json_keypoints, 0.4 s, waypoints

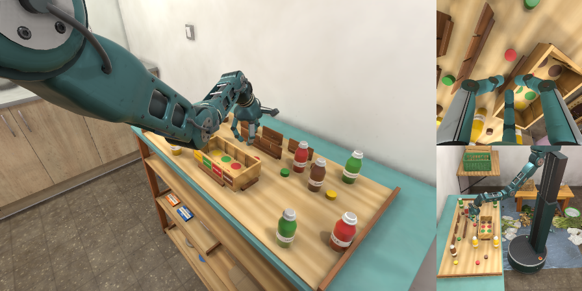R 648 57 108, 0 0 -100, -97 26 0, 23, tips 0 -20 153, 17 10 152, -17 10 152. Base. Camera 0 -255 577, 68 46 -57, 54 -84 -4
{"arm": {"points": [648.2, 56.9, 227.7, 669.0, 51.1, 107.7, 627.5, 62.4, 107.7], "thumb": [0.0, -19.9, 152.7], "index": [17.1, 9.8, 152.2], "middle": [-17.1, 9.9, 152.3]}, "base": [0.0, 0.0, 0.000]}

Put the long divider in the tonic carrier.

{"arm": {"points": [653.7, 59.7, 223.7, 674.2, 54.2, 103.6, 632.5, 65.7, 103.8], "thumb": [0.0, -19.8, 152.6], "index": [17.3, 10.2, 152.4], "middle": [-17.3, 10.2, 152.4]}, "base": [83.2, -1.6, -0.038]}
